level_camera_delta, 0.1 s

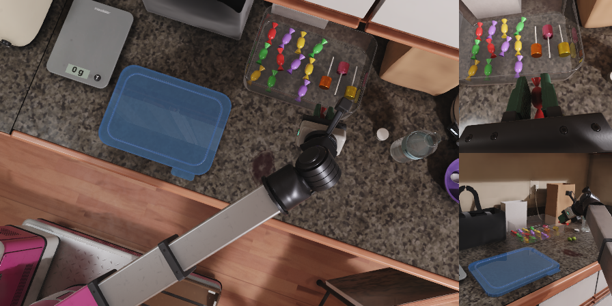R 212 927 230, 21 63 75, 97 -3 -25, 18. Camera 1043, 0 99 15, 100 0 0

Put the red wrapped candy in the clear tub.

R511487563496504502492
